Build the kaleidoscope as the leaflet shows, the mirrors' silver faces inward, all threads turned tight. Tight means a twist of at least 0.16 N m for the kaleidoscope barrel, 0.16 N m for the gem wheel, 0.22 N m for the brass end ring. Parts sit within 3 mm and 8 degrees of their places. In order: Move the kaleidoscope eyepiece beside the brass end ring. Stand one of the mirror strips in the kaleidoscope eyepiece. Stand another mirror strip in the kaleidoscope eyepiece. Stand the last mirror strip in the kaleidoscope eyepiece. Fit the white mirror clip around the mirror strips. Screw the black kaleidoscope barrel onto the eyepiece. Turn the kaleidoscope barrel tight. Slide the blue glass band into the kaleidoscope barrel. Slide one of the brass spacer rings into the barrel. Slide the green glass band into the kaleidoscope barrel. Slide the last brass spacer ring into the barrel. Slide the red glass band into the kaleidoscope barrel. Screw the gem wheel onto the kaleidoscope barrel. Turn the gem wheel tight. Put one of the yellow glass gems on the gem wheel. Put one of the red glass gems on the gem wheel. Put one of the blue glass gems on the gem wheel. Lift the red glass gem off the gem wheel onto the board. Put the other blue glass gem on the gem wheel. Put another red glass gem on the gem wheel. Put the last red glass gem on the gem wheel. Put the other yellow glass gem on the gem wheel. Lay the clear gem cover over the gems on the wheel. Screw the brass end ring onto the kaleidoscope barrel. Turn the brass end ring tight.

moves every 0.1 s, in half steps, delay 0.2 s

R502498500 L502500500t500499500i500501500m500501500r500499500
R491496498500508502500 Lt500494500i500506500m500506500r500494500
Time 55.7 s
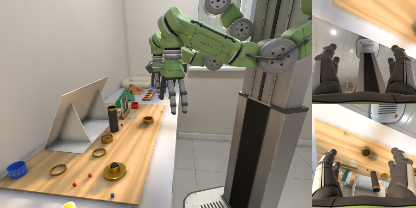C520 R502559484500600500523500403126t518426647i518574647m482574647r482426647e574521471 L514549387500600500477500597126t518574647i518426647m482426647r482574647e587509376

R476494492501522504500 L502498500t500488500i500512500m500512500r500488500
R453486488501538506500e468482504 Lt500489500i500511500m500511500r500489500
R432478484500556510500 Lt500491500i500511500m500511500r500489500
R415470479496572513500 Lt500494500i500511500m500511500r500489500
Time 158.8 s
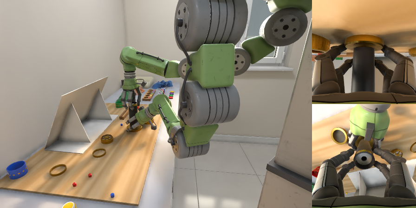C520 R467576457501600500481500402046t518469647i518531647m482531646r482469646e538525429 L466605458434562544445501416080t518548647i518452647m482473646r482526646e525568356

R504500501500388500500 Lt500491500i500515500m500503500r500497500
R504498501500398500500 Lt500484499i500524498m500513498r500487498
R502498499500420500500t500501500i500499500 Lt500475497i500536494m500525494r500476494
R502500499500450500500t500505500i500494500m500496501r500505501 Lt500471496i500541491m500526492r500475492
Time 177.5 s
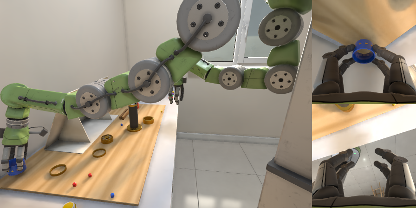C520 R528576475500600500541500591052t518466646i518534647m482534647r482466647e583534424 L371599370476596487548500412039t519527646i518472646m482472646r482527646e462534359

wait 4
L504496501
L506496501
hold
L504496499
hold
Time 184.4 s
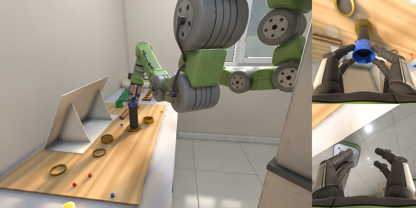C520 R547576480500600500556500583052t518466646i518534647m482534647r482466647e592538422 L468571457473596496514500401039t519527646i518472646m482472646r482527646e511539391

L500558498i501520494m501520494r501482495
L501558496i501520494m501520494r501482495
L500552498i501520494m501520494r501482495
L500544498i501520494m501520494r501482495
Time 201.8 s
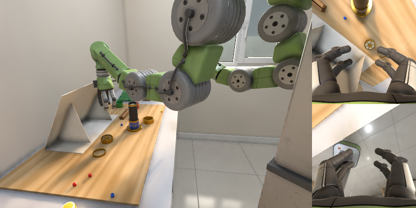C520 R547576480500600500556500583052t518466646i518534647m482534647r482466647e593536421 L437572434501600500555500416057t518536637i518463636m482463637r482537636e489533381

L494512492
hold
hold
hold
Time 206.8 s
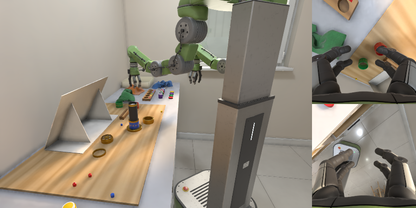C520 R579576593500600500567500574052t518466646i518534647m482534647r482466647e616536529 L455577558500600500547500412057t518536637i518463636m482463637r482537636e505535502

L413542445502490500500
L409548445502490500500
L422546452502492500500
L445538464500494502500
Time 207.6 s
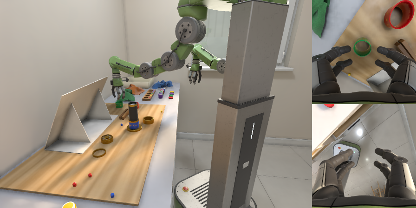C520 R579576593500600500567500574052t518466646i518534647m482534647r482466647e616536529 L428594543500600500555499416057t518536637i518463636m482463637r482537636e491536497

hold
L502498498
hold
hold
hold
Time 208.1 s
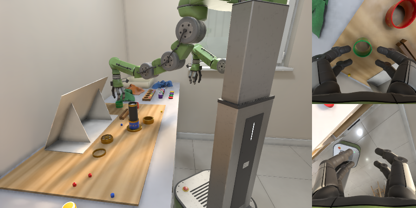C520 R579576593500600500567500574052t518466646i518534647m482534647r482466647e616536529 L428595543500600500555500416057t518536637i518463636m482463637r482537636e491537497

L502512500e498514502
L500528502502500500500e496514504
L500532504
L500526504
L502528500
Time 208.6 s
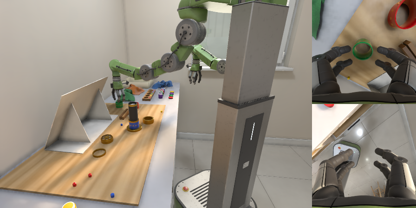C520 R579576593500600500567500574052t518466646i518534647m482534647r482466647e616537529 L428600544500600500555500416057t518536637i518463636m482463637r482537636e490539498

L504526498t500498497i500503496m500503496r500497496
L504522498t500494494i500506494m500505494r500494494
L502518500t500495495m500505495
Li500505498m500504498r500495498
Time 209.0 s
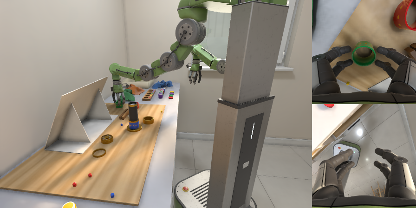C520 R579576593500600500567500574052t518466646i518534647m482534647r482466647e616537529 L428606544500600500555500416051t518533633i518467633m482467633r482533633e490540498

L502500498i500504500m500504499r500495500
Li500505500m500505500r500495500
Lt500498500i500500499m500505500r500501500
Lt500497500i500499500m500500499
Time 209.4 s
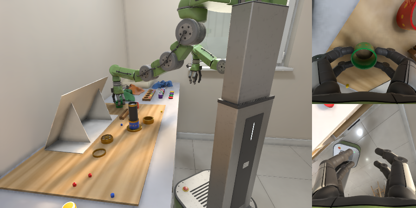C520 R579576593500600500567500574052t518466646i518534647m482534647r482466647e616537529 L428607544500600501555500416044t518531631i518471631m482471631r482529631e490540498

Lt500501500i500502499m500502499r500498499
L502490498t500499499i500508497m500507497r500491497
L502480500t500495499i500513496m500512496r500487496
L502476500t500492498i500514495m500514495r500485495
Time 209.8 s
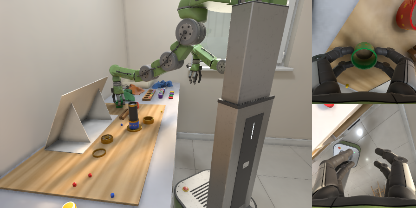C520 R579576593500600500567500574052t518466646i518534647m482534647r482466647e616537529 L428607544500600500555500416043t518531631i518472630m482472630r482529630e490540498

L502478498
L502486498t500492497m500512495r500485494
Li500512496
hold
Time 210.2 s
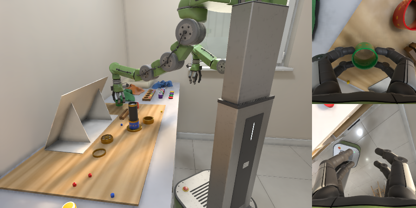C520 R579576593500600500567500574052t518466646i518534647m482534647r482466647e616537529 L428603544500600501555501416042t518530631i518473630m482473630r482529631e490539497

hold
hold
R515496508500504500500 L514490501500502500500
R532494519500508500500 L529484507
R553492533500516500500 L555478516500506500500
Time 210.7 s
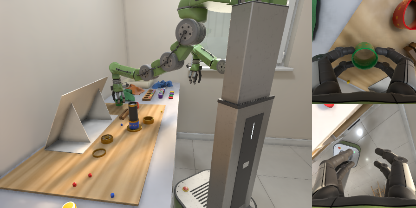C520 R580576594500600500568500573052t518466646i518534647m482534647r482466647e616537530 L429602544500600501554501416042t518530631i518473630m482473630r482529631e491540498

R568490545500522500500 L576472526500508500500
R583492555500526500500 L597464532498510500500
R590496561502530500500e516502540 L609456535498514500500
R583502555502528500500 L615452538500514500500
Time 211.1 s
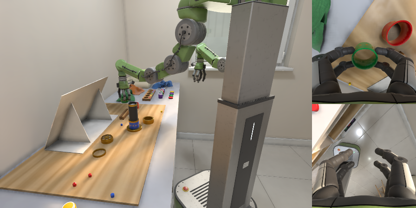C520 R594574603500600499578501562052t518466646i518534647m482534647r482466647e619534534 L444597549500600501550501413042t518530631i518473630m482473630r482529631e501545497

R568504543502522500500 L617450540500514498500
R547508529500514498500 L615450538498516498500
R526506517502508498500 L613450538498516498500
R511504507 L615452538498516498500
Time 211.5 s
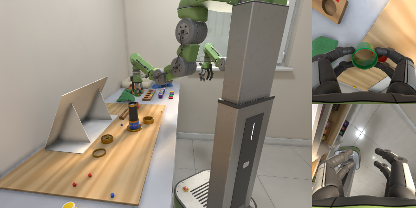C520 R608576614500600499588501548052t518466646i518534647m482534647r482466647e622535541 L469586558499600501540501408042t518530631i518473630m482473630r482529631e513545498

R504500500502502500500 L615450538498516498500
Re498492502 L615448538500518498500e548434507
L615450538500518498500
L617450536500516498500
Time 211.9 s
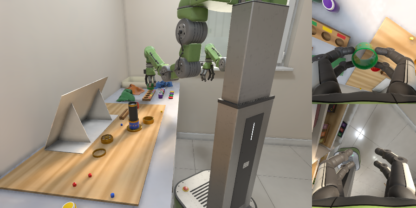C520 R610576615500600500589500546052t518466646i518534647m482534647r482466647e623535541 L493576566499600500528500404042t518530631i518473630m482473630r482529631e524537499

L615450538500516498500
L613452539500516498500
L613454539500514498500
L613456536500514498500
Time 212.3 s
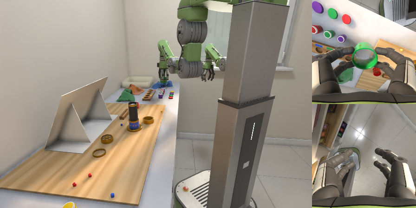C520 R610576615500600500589500546052t518466646i518534647m482534647r482466647e623535541 L519565575500600500516500401042t518530631i518473630m482473630r482529631e533529504

L611458535500514500500
L599466530500512500500t500492496m500512496
L582476524500510498500
L557488516500508498500
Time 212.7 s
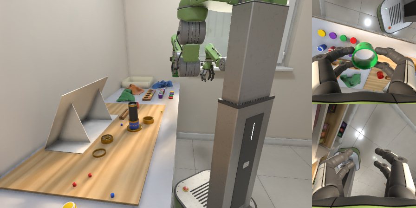C520 R610576615500600500589500546052t518466646i518534647m482534647r482466647e623535541 L543557583499600499506499400042t518530631i518472630m482473630r482529631e543522511

L533496509
L516498504502502498500
hold
hold
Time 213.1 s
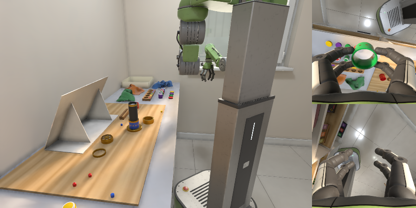C520 R610576615500600500589500546052t518466646i518534647m482534647r482466647e623535541 L552556586500600499502499400042t518530631i518472630m482473631r482529631e546520514

hold
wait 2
L498500496
L496500496
hold
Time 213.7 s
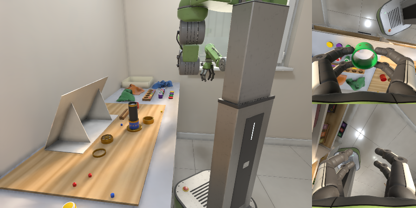C520 R610576615499600500589500546052t518466646i518534647m482534647r482466647e623535541 L552556586500600499502499400042t518530631i518472630m482473631r482529631e546521514

hold
hold
B499501504
B496504514
B491507529
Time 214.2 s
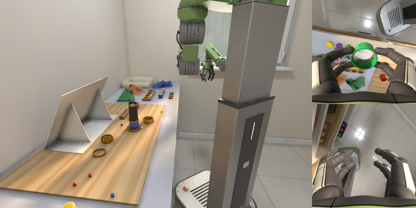C520 R610576615500600500589500546052t518466646i518534647m482534647r482466647e622535541 L551556586500600500502500400042t518530631i518472630m482473631r482529631e546521514

B487511544
B483514557
B481516565
B479517569
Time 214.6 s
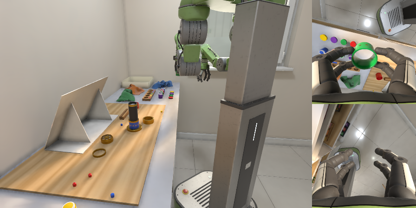C520 R594577611499600500584501555052t518466646i518534647m482534647r482466647e612535537 L539556576500600499512499401042t518530631i518472630m482473631r482529631e539521500

B479517569
B480516566
B482515560
B485512550
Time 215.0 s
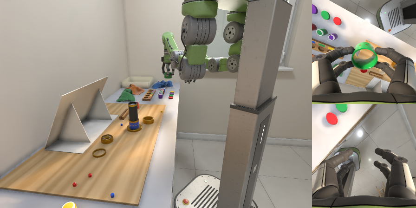C520 R562576595500600500570500571052t518466646i518534647m482534647r482466647e595535528 L515556549500600500532500405042t518530631i518472630m482473631r482529631e532521477

B490509536
B495505521
B498503510
B499504512
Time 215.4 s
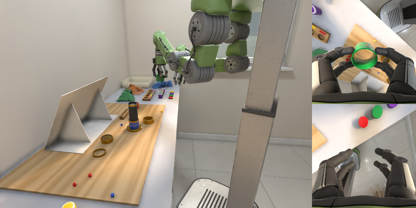C520 R544576581500600500560500580052t518466646i518534647m482534647r482466647e587535521 L504555530500600500545500411042t518530631i518472630m482473631r482529631e530521463

B499510525
B498516542
R496492488501500498500 B497522555
B497525564
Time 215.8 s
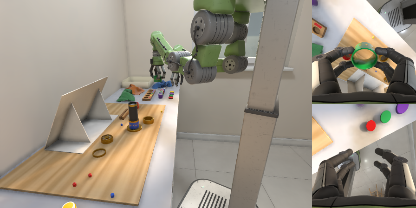C520 R535577578499600499555501583052t518466646i518534647m482534647r482466647e579535517 L498556524500600499550499413042t518530631i518472630m482473631r482529631e527521454

R499496492 B497527568
B496527569
B496526567
B496523561
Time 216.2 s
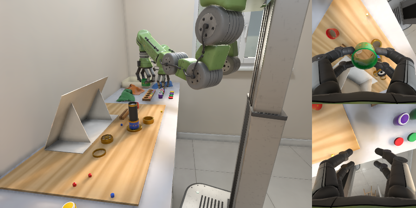C520 R505576551500600500538500593052t518466646i518534647m482534647r482466647e560535501 L478556491501600500566500425042t518530631i518472630m482473631r482529631e521521430

B497519551
B498514538
B499509523
hold
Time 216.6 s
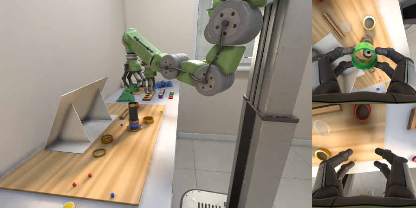C520 R484576525500600500521500598052t518466646i518534647m482534647r482466647e547535487 L468556462500600500578500437042t518530631i518472630m482473631r482529631e520521411

hold
hold
hold
hold
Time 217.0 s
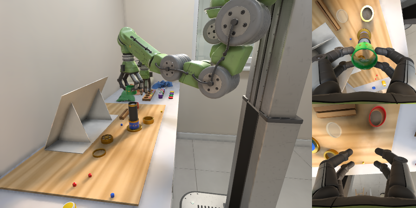C520 R481576521500600500519500598052t518466646i518534647m482534647r482466647e546535486 L467556457501600500579500439042t518530631i518472630m482473631r482529631e520521409

hold
hold
hold
hold
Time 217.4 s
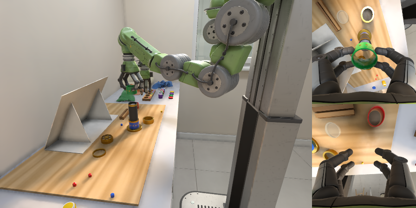C520 R481576521500600500519500598052t518466646i518534647m482534647r482466647e546535486 L467556457500600500579500439042t518530631i518472630m482473631r482529631e520521409

L503514498
L504528495501498502500e506522494
L505532492e506520494
L503526493e504514495
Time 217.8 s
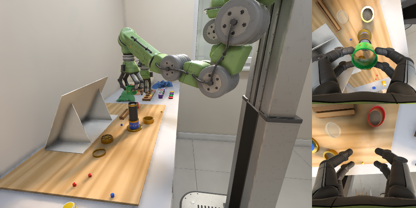C520 R481577522500600500519500598052t518466646i518534647m482534647r482466647e546535486 L467558458500600500580500439042t518530631i518472630m482473631r482529631e521523408

L502518496
hold
hold
hold
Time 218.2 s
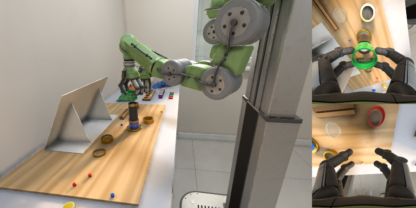C520 R481576522500600500519500598052t518466646i518534647m482534647r482466647e546535486 L467563457500600500580500440042t518530631i518472630m482473631r482529631e522525408

hold
hold
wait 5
L502512496t500492495i500512497m500512496
L502526496e501512497
